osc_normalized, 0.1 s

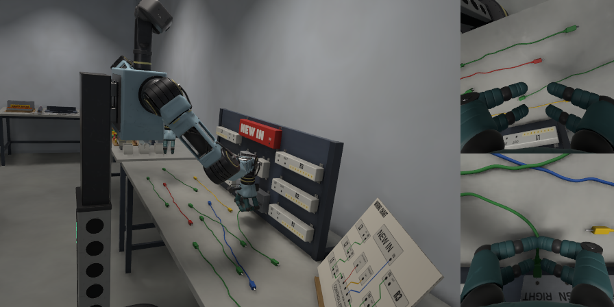R 478 -99 44, 5 0 -100, -1 100 0, 0, tips 19 -4 107, 19 6 108, -19 11 108, -19 -11 108. L 281 408 172, 3 -1 -100, 29 96 0, 23, tips 19 20 109, 19 -20 109, -19 -20 109, -19 20 109. Base. Camera -184 -1214 589, 44 87 -22, 90 -43 9

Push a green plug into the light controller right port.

[0.017, -0.002, -0.001, 0.000, 0.000, 0.000, 0.99, 0.000, 0.000, 0.000, 0.000, 0.000, 0.000, 0.000, 0.000, 0.000, 0.000, 0.000, 0.000, 0.000, 0.000, 0.000, 0.000, 0.000, 0.000, 0.57, 0.000, 0.000, 0.000, 0.000, 0.000, 0.000, 0.000, 0.000, 0.000, 0.000, 0.000, 0.000, 0.000, 0.000, 0.000]
